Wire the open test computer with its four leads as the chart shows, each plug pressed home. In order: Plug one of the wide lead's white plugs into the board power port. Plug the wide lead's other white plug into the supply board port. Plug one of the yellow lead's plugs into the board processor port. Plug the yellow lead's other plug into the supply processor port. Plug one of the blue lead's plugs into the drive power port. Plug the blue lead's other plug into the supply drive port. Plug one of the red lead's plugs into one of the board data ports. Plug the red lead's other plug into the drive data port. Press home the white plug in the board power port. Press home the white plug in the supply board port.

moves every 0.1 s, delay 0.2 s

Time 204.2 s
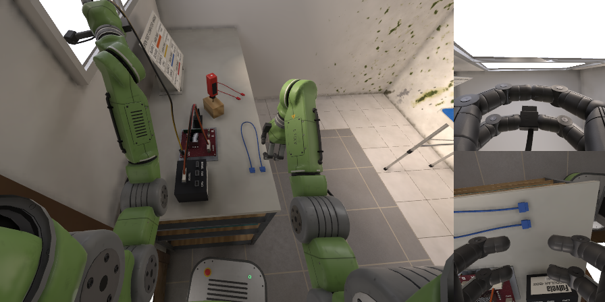C555 R537643350487599500499500400038t518473631i518527630m482527630r482473630e547606277 L417539395458477588507403478000t518506629i518497629m482484629r482516630e447615294

L510443491502502502500
L512443490501502503500
L514444489501502503500
L517446488502503503500
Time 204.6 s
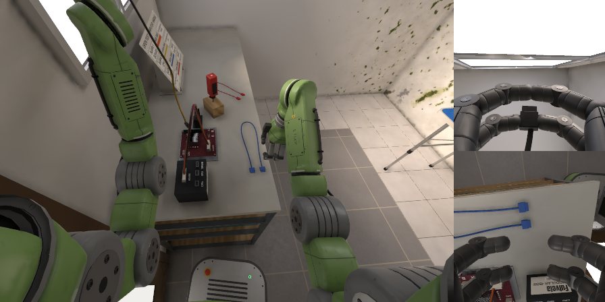C555 R537643350487599500499500400038t518473631i518527630m482527630r482473630e547606276 L420516393460472587509404473000t518506629i518497629m482484629r482516630e447601302

L522448486502504502500
L528452484502504502500
L535456483502504501500
L540461483502504501500
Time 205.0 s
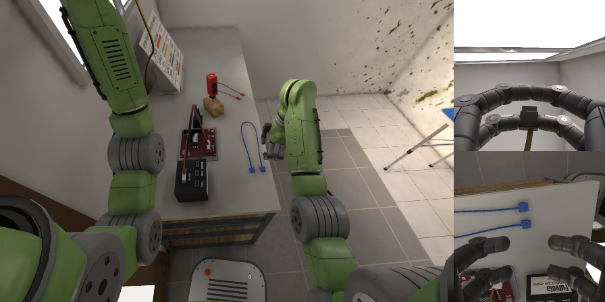C555 R537643350487599500499500400038t518473631i518527630m482527630r482473630e547606276 L427494389465469588511405471000t518506629i518497629m482484629r482515630e450585308

L545466482502506501500
L548475482501507500500
L550482481501509500500
L551491481500511500500
